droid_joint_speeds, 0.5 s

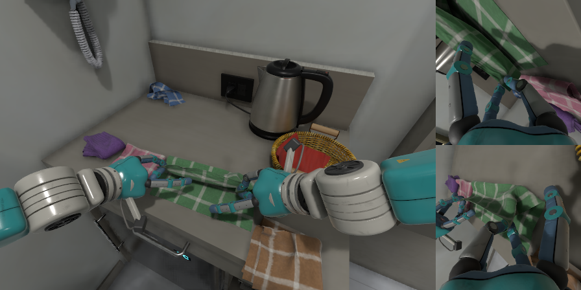R joints 59 24 -104 86 -1 -26 -90, 421 23 180, 40 61 -68, -50 -48 -72, 0, tips 0 -4 124, 76 0 122, 0 4 127, -75 0 122. L joints -1 30 -36 98 -9 -27 43, 441 216 176, 80 -26 -54, -53 10 -84, 0, tips 0 -1 123, 76 0 122, 0 -9 126, -83 0 119. Torso joints 561. Base. Head 13 41. Camera 158 18 533, 73 16 -66, 22 -98 0

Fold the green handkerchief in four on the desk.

[0.00, -0.01, -0.02, 0.01, 0.04, 0.02, 0.02, 1.00, 0.000, 0.000, 0.000, 0.000, 0.000, 0.000, 0.000, 0.000, 0.000, 0.000, 0.000, 0.000, -0.08, -0.03, 0.03, 0.01, -0.08, 0.07, 0.00, 1.00, 0.000, 0.000, 0.000, 0.000, 0.000, 0.000, 0.000, 0.000, 0.000, 0.000, 0.000, 0.000, 0.000, 0.000, 0.000, 0.000, 0.00, 0.00]
